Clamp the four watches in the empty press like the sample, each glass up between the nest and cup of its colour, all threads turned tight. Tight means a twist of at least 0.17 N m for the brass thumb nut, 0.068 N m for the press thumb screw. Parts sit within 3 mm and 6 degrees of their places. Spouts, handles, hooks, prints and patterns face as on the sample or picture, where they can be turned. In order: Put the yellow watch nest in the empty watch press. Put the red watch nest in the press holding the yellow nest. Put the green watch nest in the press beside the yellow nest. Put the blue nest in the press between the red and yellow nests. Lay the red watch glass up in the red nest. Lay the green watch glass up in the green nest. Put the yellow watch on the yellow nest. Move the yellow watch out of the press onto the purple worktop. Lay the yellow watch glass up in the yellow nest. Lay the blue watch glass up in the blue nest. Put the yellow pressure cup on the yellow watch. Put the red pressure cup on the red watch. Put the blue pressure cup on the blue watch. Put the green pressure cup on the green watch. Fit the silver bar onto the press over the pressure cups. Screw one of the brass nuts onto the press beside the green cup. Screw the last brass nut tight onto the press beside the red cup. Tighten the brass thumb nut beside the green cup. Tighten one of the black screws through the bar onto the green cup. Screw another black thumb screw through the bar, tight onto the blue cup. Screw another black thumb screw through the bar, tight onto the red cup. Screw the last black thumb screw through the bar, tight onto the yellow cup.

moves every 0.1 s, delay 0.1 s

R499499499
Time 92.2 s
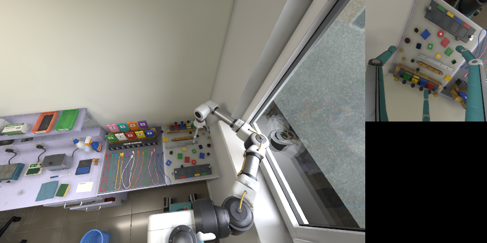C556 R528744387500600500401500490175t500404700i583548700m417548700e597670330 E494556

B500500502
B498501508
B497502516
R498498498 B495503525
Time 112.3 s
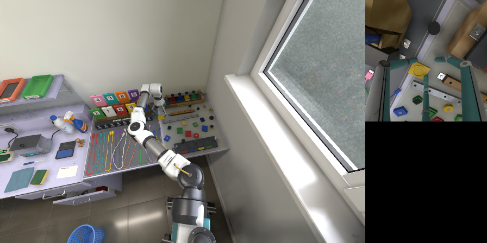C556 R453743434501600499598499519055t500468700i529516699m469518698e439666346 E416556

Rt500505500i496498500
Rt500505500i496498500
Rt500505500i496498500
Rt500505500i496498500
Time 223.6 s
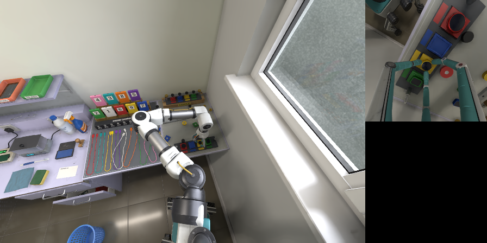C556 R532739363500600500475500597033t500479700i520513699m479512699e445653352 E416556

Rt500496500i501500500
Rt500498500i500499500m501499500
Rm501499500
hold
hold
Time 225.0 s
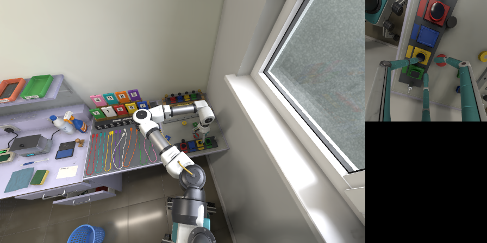C556 R535733375500600500507500600050t500469700i527515699m472516699e448651355 E416556

R515498577501548500500
R515499580501549500500
R516499580501550500500
R515499576501550500500
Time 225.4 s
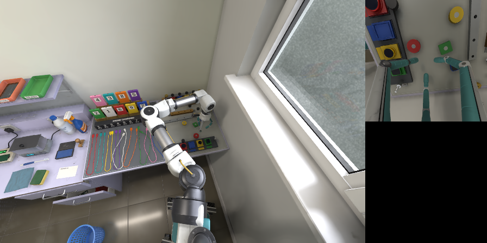C556 R539733399500600499556501583050t500469700i527515699m472516699e458652362 E416556

R514500569501548500500
R510504554502541500500
R507509538502533500500
R504511521502522500500
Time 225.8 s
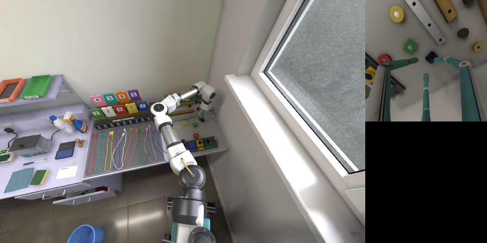C556 R542734418500600499587501549050t500469700i527515699m472516699e468654367 E416556

R502510509
R502506502
hold
hold
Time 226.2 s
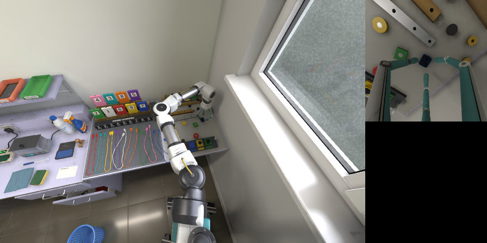C556 R543737421500600500592500540050t500469700i527515699m472516699e470655368 E416556

R501499499
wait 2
R500504499
R500510499
R500515499
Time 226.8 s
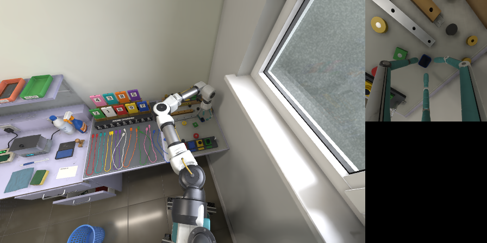C556 R543738421500600500592500540050t500469700i527515699m472516699e470655368 E416556

R501516499
R501514499
R501510498
R501506498
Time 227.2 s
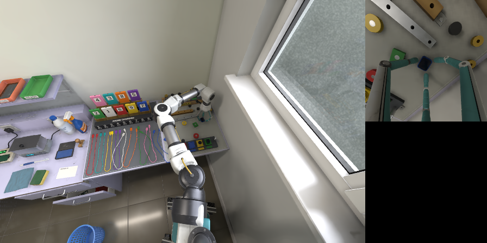C556 R543743421500600500592500540050t500469700i527515699m472516699e470657368 E416556

hold
hold
Rt500503500i498499500m502499500
R500499499t500505500i496498500m504498500
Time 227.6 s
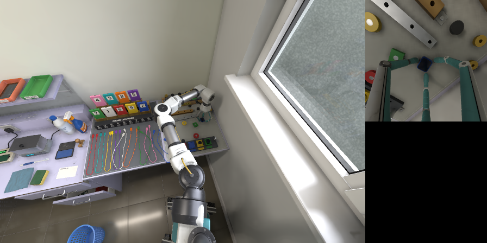C556 R543744421500600500592500540050t500469700i527515699m473516699e471657368 E416556

Rt500505500i496498500
Rt500505500i496498500m504498500
Rt500505500i496498500m504497500
Rt500505500i496498500m504497500
Rt500502499i498498499m502498499
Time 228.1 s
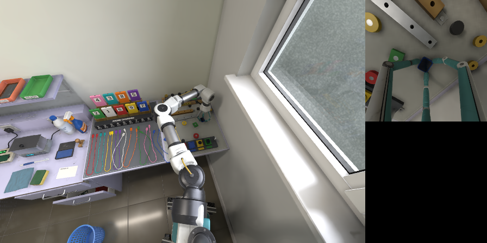C556 R543744421500600500592500540039t500475700i523513700m477514700e470657368 E416556

Rt500506498i492495498m508495498
Rt500509497i489493497m511494497
hold
Ri490494497m510494497
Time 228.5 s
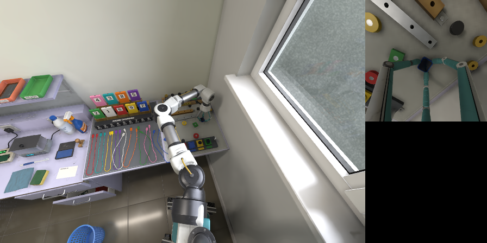C556 R543744421500600500592500540037t500476699i522513699m478513699e470657368 E416556

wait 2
R499495495
R497490490500501500500
R491480476499502500500
R485472461499504501500
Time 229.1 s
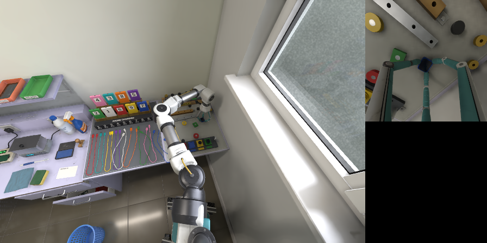C556 R541742418500600500592500539037t500476699i522513699m478513699e468656367 E416556

R479471445498505501500
R474476434498506502500e460488477
R470484428497506502500
R469491425497506502500
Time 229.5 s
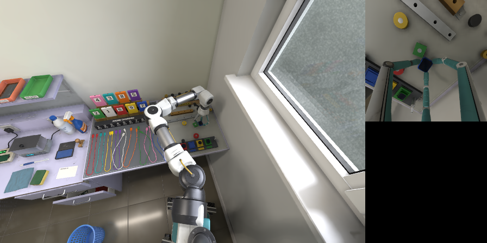C556 R534735400499600499594502534037t500476699i522513699m478513699e456653360 E416556

R469496424497506501500
R469498424497506501500
R470499426497506501500
R472500430496506502500
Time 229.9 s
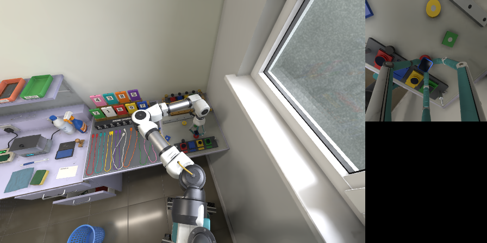C556 R524734377498600497596503527037t500476699i522513699m478513699e442651349 E416556

R477501442497505502500
R483503457497504501500
R490504474
R496505487
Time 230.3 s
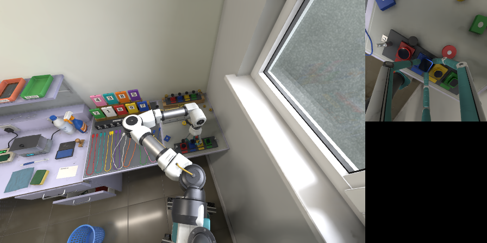C556 R518735362496600495597505523037t500476699i522513699m478513699e435650342 E416556

hold
hold
hold
hold
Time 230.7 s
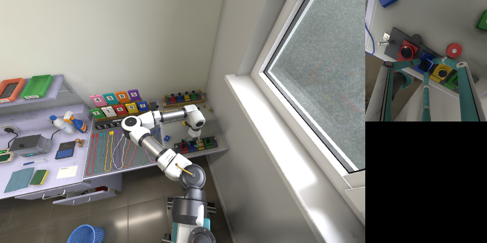C556 R518736361496600494597505522037t500476699i522513699m478513699e435651342 E416556

R501502499
R500504498
R500505498
R501505499
hold
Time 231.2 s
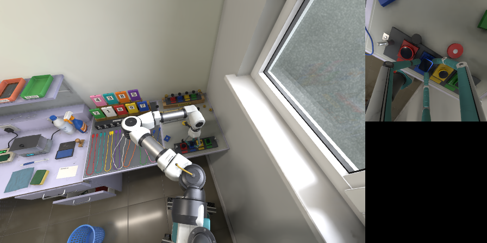C556 R517738361496600494597505522037t500476699i522513699m478513699e435651342 E416556

hold
hold
R501500500
R501500499502500499500
R501500499504501498500
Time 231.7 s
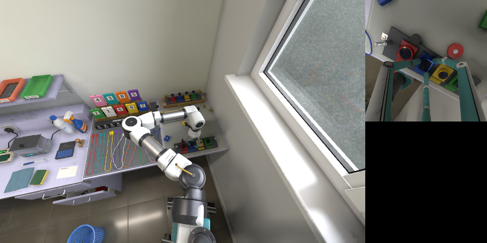C556 R518738361496600494597505522037t500476699i521513699m478513699e435652342 E416556

R500500497505500497500
R499501497505500497500t500505499i493496498m508495498
R500500497504500498500t500502499i498498499m503498499
Rt500499500i501500500m499500500
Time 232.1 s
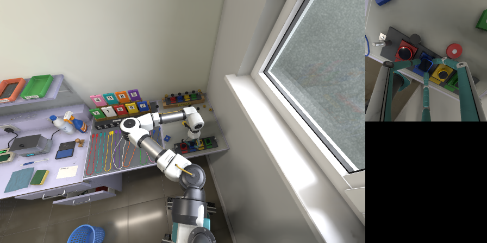C556 R518739361499600499597501522037t500476699i522513699m478513699e433652339 E416556

Rt500499500m499501500
Rt500498500i501501500m498501500
Rt500498500i502501500m497501500
Rm497501500
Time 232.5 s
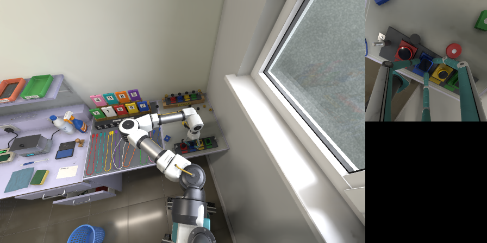C556 R518739361500600500598500522041t500474699i524514699m477514699e432652338 E416556

Ri501501500
Rm498501501
Rt500499500m500500501
Rt500498500m501500500
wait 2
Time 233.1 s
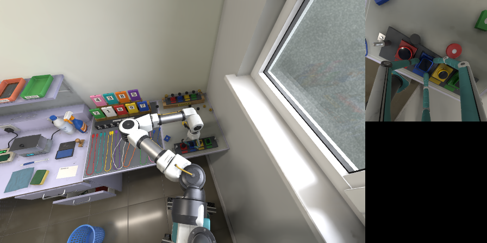C556 R518739361500600500598500522045t500471699i525515699m475515699e432652339 E416556

hold
R501494499
R501489499
R500483500
R499481504t500499500i502501500m498501500
R496485517500502500500
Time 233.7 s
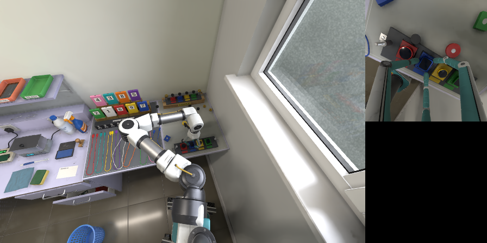C556 R518736361500600500598500522045t500471699i525515699m475515699e432651338 E416556

R492491532500503500500t500499500
R486496551500504500500
R481498566500504500500
R478498577500504500500
